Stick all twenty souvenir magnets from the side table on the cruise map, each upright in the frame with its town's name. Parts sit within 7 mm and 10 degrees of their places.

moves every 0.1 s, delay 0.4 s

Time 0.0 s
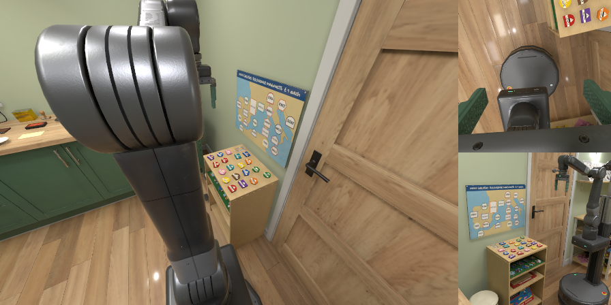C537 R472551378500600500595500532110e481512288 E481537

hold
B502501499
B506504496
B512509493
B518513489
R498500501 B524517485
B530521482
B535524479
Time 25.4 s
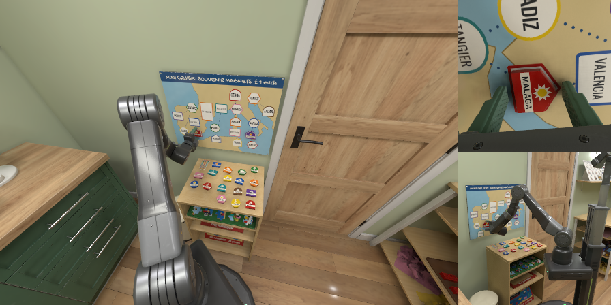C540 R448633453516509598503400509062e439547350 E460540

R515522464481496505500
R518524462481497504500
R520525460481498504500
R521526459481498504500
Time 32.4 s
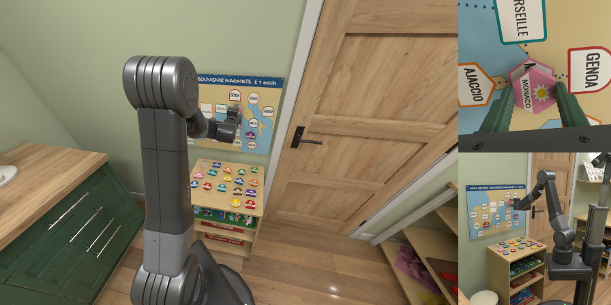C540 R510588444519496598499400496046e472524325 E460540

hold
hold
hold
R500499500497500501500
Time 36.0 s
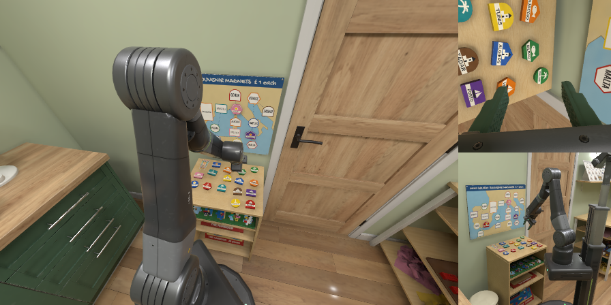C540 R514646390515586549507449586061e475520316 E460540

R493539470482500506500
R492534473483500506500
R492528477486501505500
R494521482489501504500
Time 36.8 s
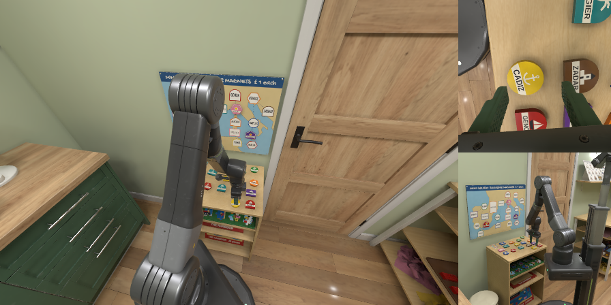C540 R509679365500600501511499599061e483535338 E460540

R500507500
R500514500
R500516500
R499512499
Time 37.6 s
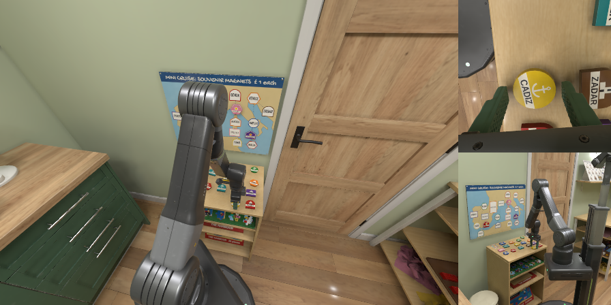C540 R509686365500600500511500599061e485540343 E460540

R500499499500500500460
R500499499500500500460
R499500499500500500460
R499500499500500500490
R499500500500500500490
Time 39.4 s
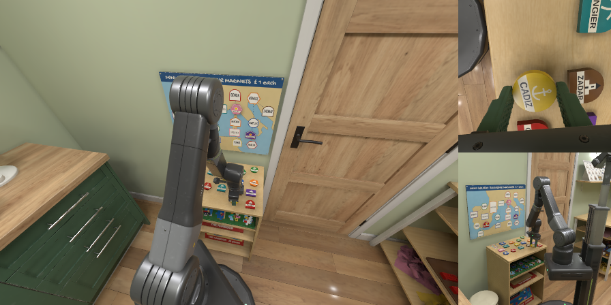C540 R504677370503599516510484598049e480533336 E460540

R460479541520498499500
R460479542520499499500
R459478542520499500500
R459478542520500499500
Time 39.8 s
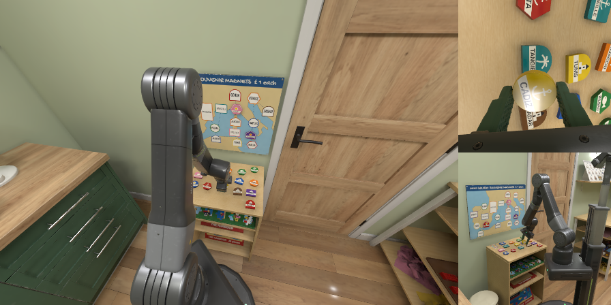C540 R489668386502590543508457590049e469529333 E460540

R460478541520500499500
R461478540519501499500
R462477540519501499500
R462477540520501498500
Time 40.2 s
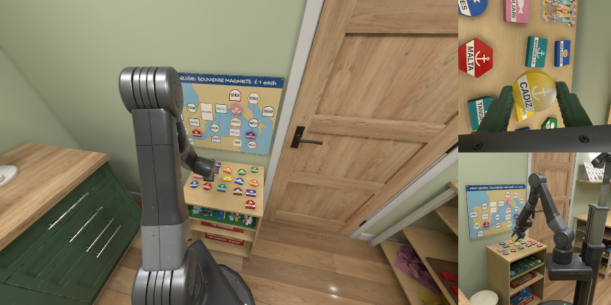C540 R470659407504571570506430571049e458529333 E460540

R463477540520501498500
R463477539519502498500
R464476538519503498500
R464476538519503498500
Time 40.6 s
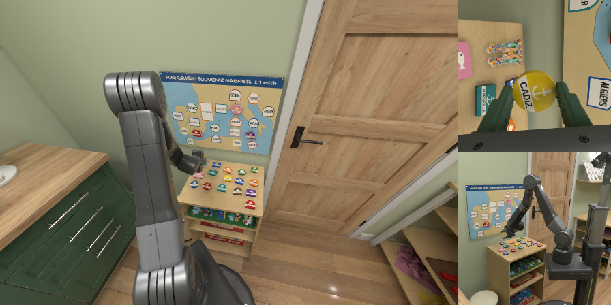C540 R456651422506552585505415552049e447533337 E460540

R464477539519502498500
R465478538518502499500
R470480535516503499500
R477483532514503499500
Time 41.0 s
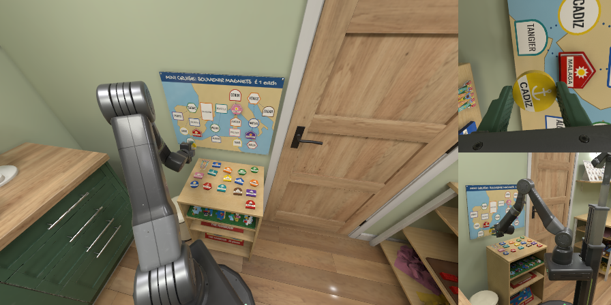C540 R440641439511526596504403526049e437541343 E460540

R488490525511504499500
R498496517508504499510
R502499508505502500507
R502499502
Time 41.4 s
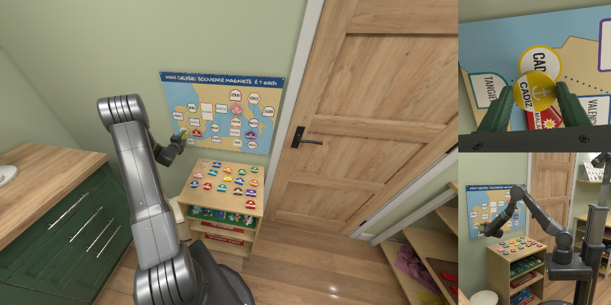C540 R427632457516501599503400500049e428551349 E460540

hold
hold
hold
hold
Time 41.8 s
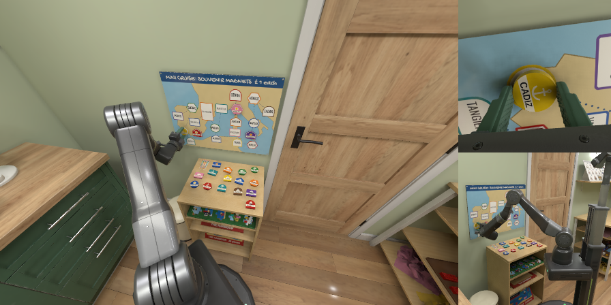C540 R427632460519495598503400494056e426556352 E460540

hold
R500499500497501500500
R500499502494500501500
R501498502495500501500
R501499501
R500500501
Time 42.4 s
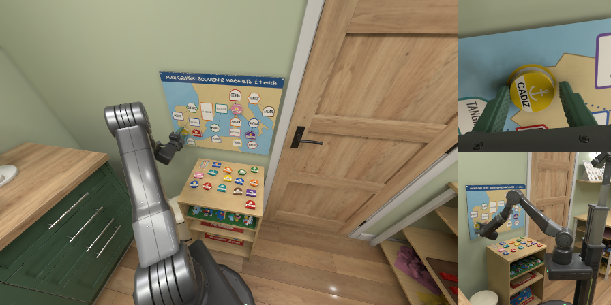C540 R427632460519497598502400496056e427556352 E460540

R501501502500500500508
R501501501
hold
hold
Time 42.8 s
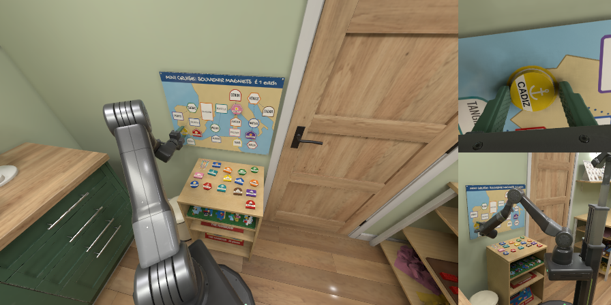C540 R427632462519501598503400501056e428554352 E460540

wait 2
R498499490497497500500
R500500480494495500500
R513505470490496499500
R529513463487497499495
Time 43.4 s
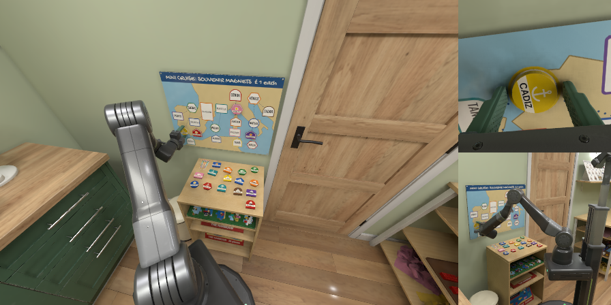C540 R427633462519501598503400501064e428555352 E460540

R537517461485497499500
R540519462484497500500
R540520463483497500500
R541520463482498500500
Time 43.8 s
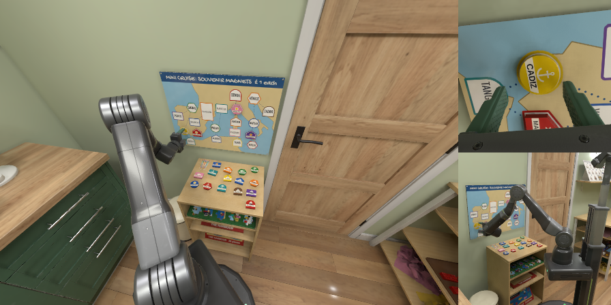C540 R435637449513517598502402517064e432546346 E460540

R541520462482498501500
R541520462481498501500
R541520462481498501500
R541519463481498502500
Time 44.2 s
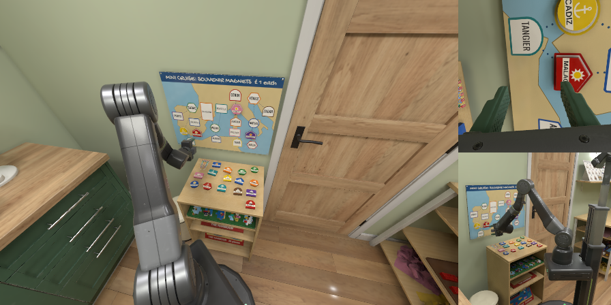C540 R450644435509539592501408539059e443537341 E460540

R542520462481499502500
R542519461481500502500
R541519461481500502500
R542519461481500502500
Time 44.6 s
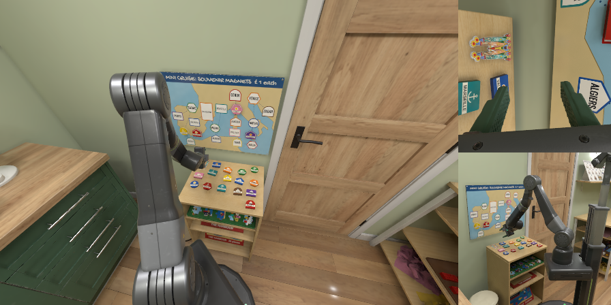C540 R470654418504565576501424565059e455531336 E460540

R543519460480501502500
R543519460480502502500
R542519459481502501500
R542518460481503501500
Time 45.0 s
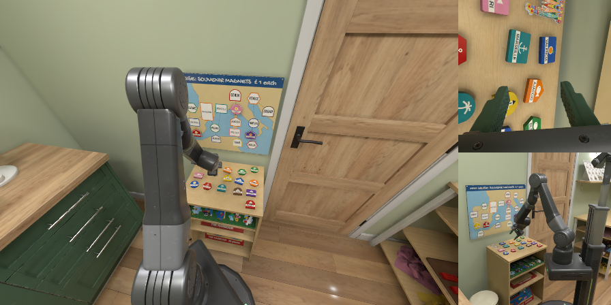C540 R485661403502582557502443582059e467529333 E460540

R542517460481503501500
R542516460483503501500
R541516461484503501500
R540515462486503501500
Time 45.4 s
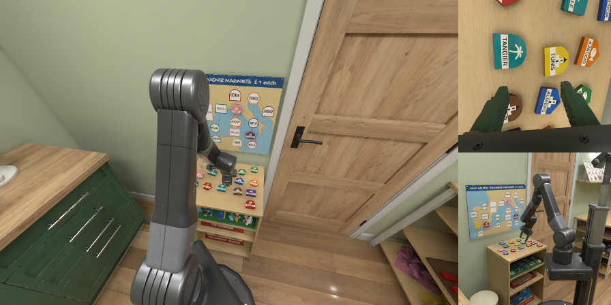C540 R505670384501596528507472596059e478531334 E460540

R535513467488503500500
R527510473491503499500
R515505485
hold
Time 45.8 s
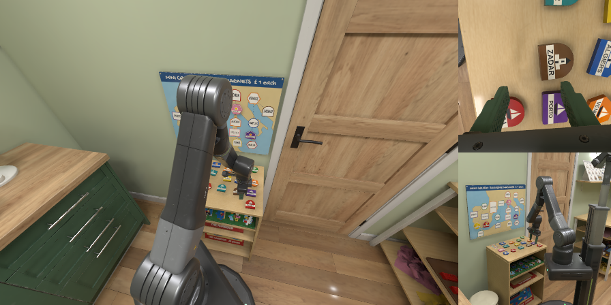C540 R523677368499600506512494599059e490535336 E460540

R500500500500500500500
R499500500
hold
hold
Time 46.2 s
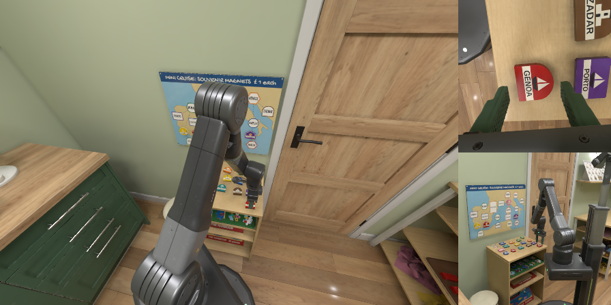C540 R528679363500600500513500599059e496538336 E460540

hold
hold
R499500500
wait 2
R499499500
hold
R499503499
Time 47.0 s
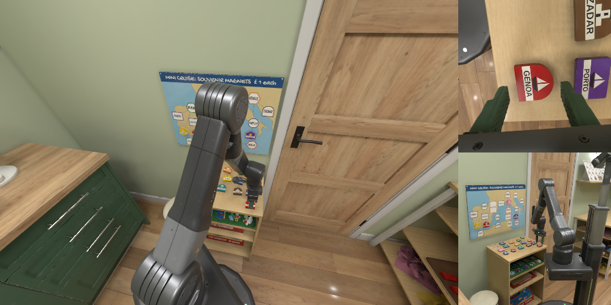C540 R528679363500600500514500599059e496538336 E460540

R499511499
R499515499
R500514500
R499509500
hold
R499500499
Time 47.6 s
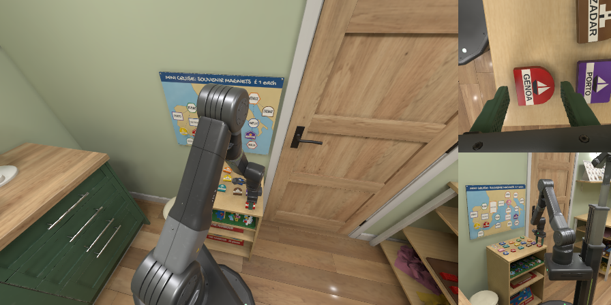C540 R528683363500600500514500599059e497540339 E460540

hold
R500500499500500500460
R500499499500500500460
R500499500500500500460
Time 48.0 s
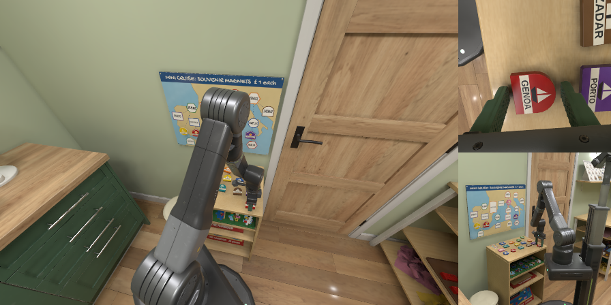C540 R528686363500600500514500599059e498542341 E460540

hold
R499500499500500500460
R499500499500500500490
R499500499500500500490
R499500500500500500490
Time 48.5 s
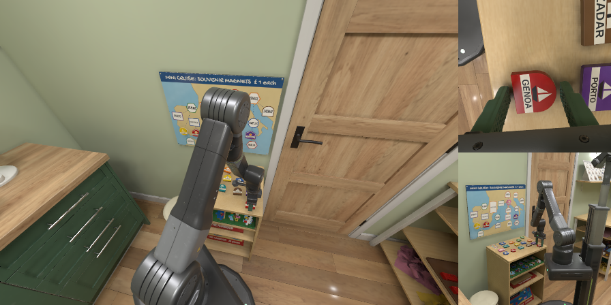C540 R528686363500600500514500599047e498542340 E460540

hold
hold
R500500499
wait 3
R499491500502500498500
R499481501505500497500
R498466510510500495500
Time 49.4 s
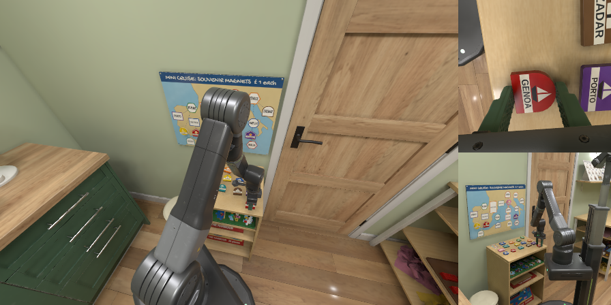C540 R528686363500600500513500599047e498542340 E460540

R497456521514500494500
R495451529516499493500
R495450531518500493500
R495450533519500493500
R495450533519500494500
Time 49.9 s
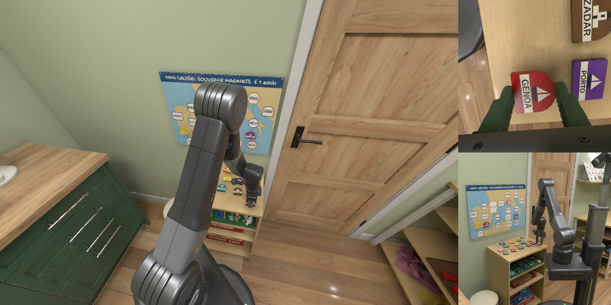C540 R528675366505599511513489598047e491532331 E460540

R494450533519501495500
R493449534519501496500
R491450534519501497500
R490450534519501498500
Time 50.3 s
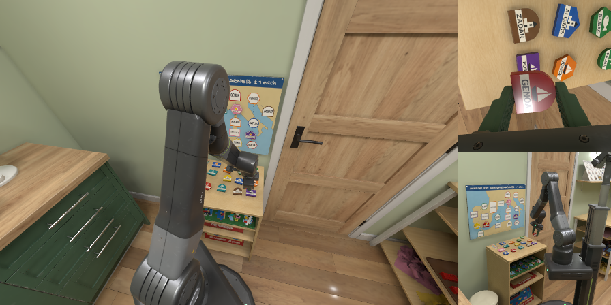C540 R526652382516591539510459591047e482522318 E460540

R488451534519502499500
R486452535520501500500
R483456536520500500500
R482459536520499499500
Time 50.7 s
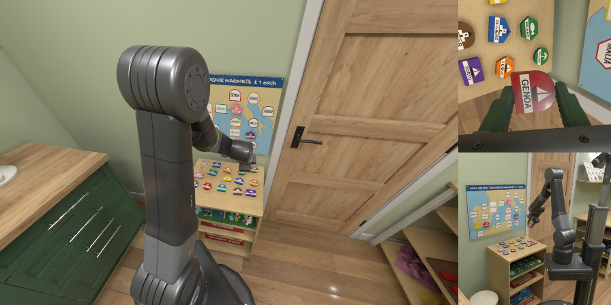C540 R523633394521578559509438578047e475517308 E460540

R482458535520500499500
R483454534520501499500
R485450533520500498500
R487449532519499497500
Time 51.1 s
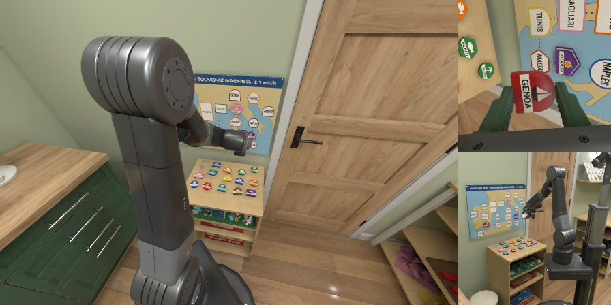C540 R517613410521558579510418557047e471516305 E460540

R488448532519498497500
R489449532519497496500
R491453531518497496500
R492459529517497496500
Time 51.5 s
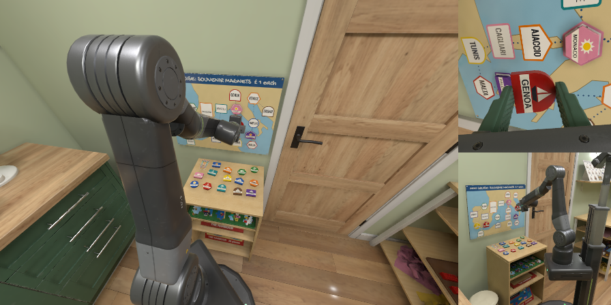C540 R511591426523529593507404528047e469516305 E460540

R496475523513498496500
R500491517508499497510
R502498509504500499507
hold
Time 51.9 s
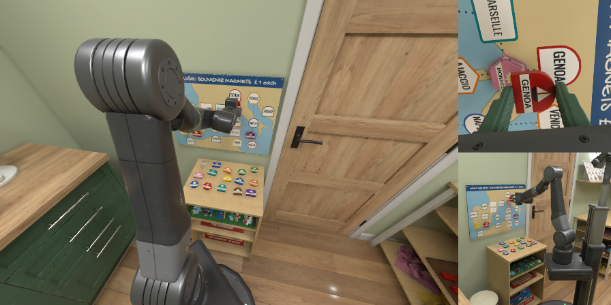C540 R507571440520502598501400502047e468518310 E460540

hold
hold
hold
hold
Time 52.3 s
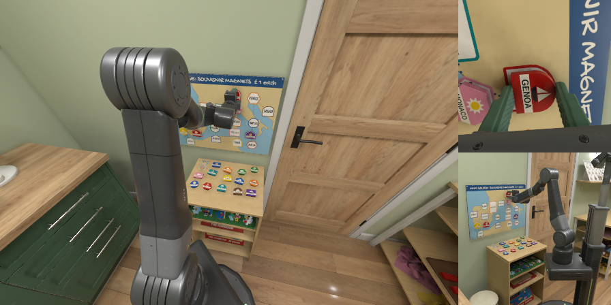C540 R507569445519495598499400495053e469520315 E460540

hold
hold
hold
R500499498
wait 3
R499499500497500500500
R500499501494500501500
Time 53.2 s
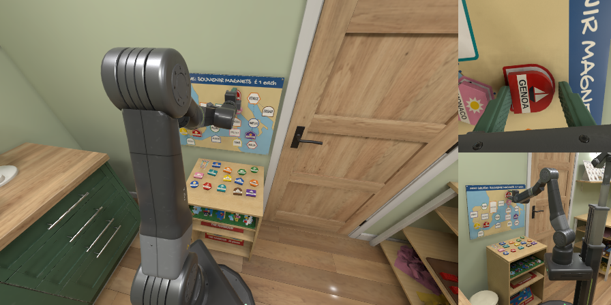C540 R507569445519495598499400495054e469520315 E460540

R500498501495500501500
R500500501
R500501502499500500500
R500501502500500500508
R500500501500500500500
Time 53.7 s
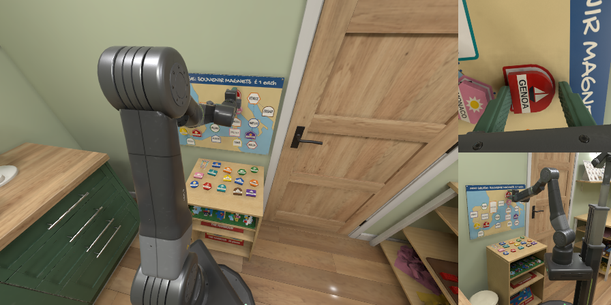C540 R507569446519501598500400501054e469519314 E460540

hold
hold
hold
hold
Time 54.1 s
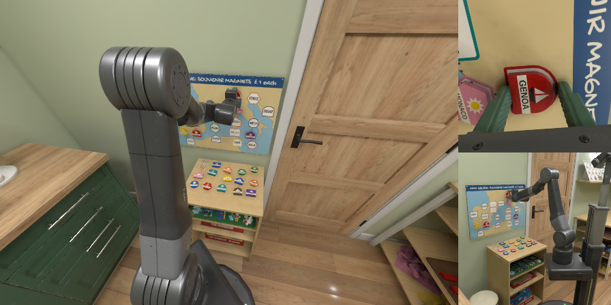C540 R508569447519502598500400502056e469519315 E460540

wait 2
R497499490498500502500
R495502481495500504500
R488514477491500506500
R482531478487499507500
R476543479484497508500
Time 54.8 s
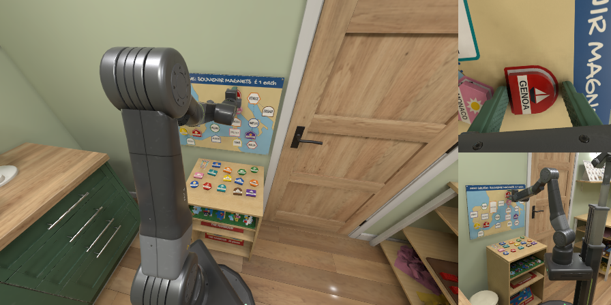C540 R507570444519504598502400504062e469519313 E460540

R474549480482495507500
R472551481482494505500
R471551483482494504500
R471547485481494504500
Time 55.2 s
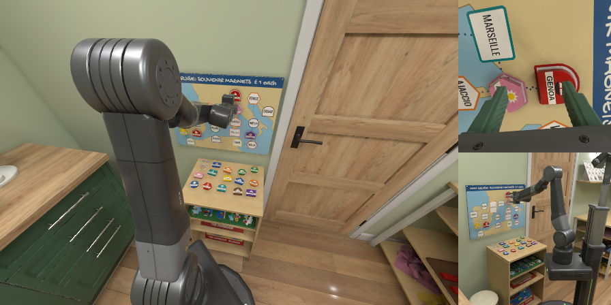C540 R500581437516522596511403520062e467516307 E460540

R472542486481495504500
R471543484481496502500
R470548483480496501500
R469550482480497501500
